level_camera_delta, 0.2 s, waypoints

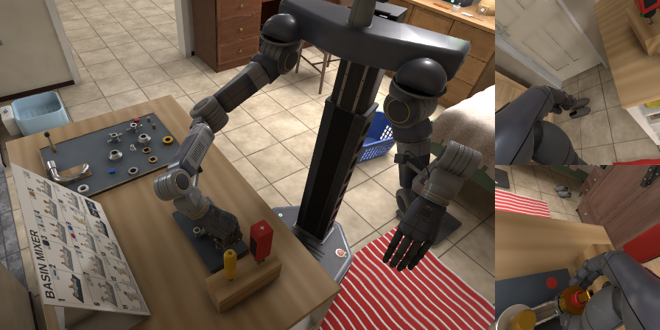R -35 784 518, 1 100 0, 99 -1 -17, 35, tips 16 19 124, 24 69 125, 6 69 126, -10 40 66, -21 39 59. L 393 677 441, 0 100 0, 62 0 78, 96, tips 15 12 123, 21 -106 124, 4 -106 125, -13 -107 122, -28 -104 102. Base. Camera 1693, 3 70 72, 100 -4 0

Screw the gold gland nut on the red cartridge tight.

R499500500500505501483t501523495i499491498m500491497r500500497l501500497 L499500500500500499500 B500500500
